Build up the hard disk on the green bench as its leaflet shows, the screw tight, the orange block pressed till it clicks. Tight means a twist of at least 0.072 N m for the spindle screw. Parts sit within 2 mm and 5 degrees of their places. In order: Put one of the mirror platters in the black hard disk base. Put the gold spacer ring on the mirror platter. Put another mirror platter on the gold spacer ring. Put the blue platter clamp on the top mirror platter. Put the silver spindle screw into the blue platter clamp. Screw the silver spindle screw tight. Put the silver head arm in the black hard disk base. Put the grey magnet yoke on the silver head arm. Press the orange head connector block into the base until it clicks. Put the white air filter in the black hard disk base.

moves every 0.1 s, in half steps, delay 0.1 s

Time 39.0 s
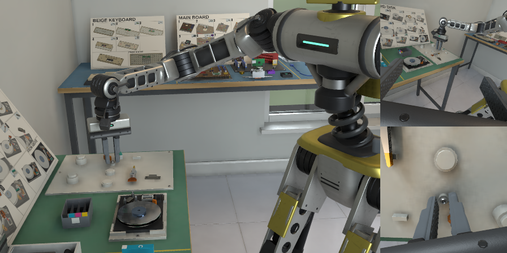C520 R441630526500600500405500468016e492574577 L575566406427510567568503573110e656594418

R500500500500500500484
hold
hold
hold
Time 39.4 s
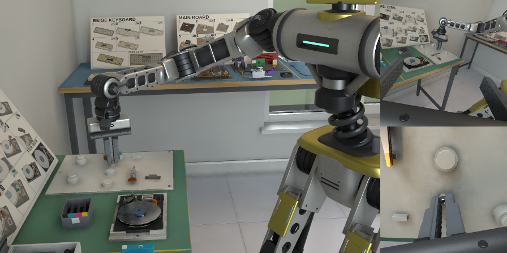C520 R441630526500600500405500468008e492574577 L575566406427510567568503573110e656594418

hold
hold
R500478500
R501456498
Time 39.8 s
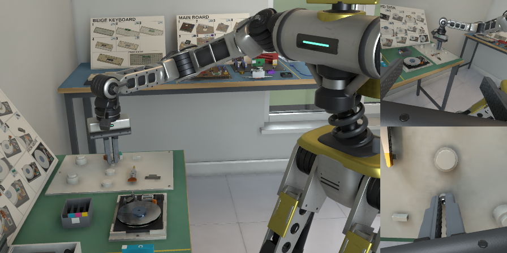C520 R441628526500600500405500468007e492573577 L575566406427510567568503573110e656594418

R505444489500494500500
R510448476499484497500
R515464459499474497500
R521484446500468500500e488512467
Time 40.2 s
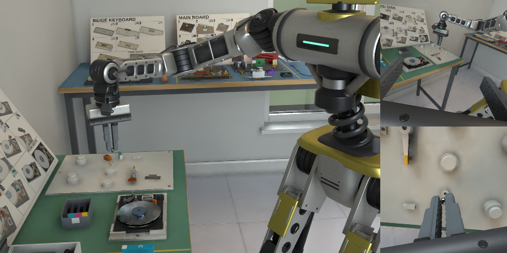C520 R443618523500600500408500461007e491571577 L575566406427510567568503573110e656594418

R523496440500464500500
R524500438500462500500
R522500438500462500500
R523500440500462500500
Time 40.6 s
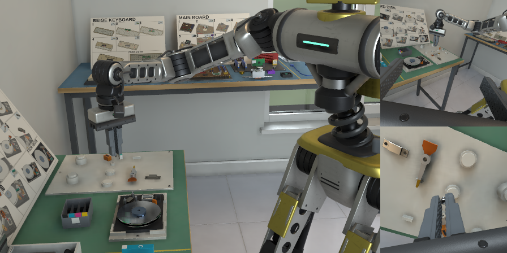C520 R448617509500600500422500437007e488573570 L575566406427510567568503573110e656594418

R523500440500464500500
R524500438500464500500
R522500438500462500500
R521500440499462502500
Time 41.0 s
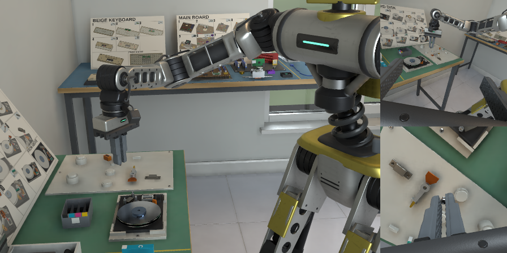C520 R453617494500600501446500416007e485575558 L575566406427510567568503573110e656594418

R523500440497464501500
R523500440498464499500
R523500440500462500500
R523500440500462500500
